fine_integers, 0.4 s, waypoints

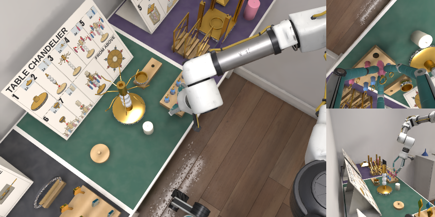R 379 -390 106, 30 -17 -94, 94 24 25, 13, tips 0 -11 199, 12 8 199, -12 7 199. Base. Camera 227 -51 1078, 19 -28 -94, -84 -54 -1
37904,-39038,10581,17437,21840,777,1333,0,-1077,19894,1183,780,19872,-1230,721,19892,0,0,0

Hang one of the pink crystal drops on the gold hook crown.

41820,-31092,16975,17145,23251,601,0,0,-182,19596,-16,-38,19378,72,120,19396,-26,-1,-4
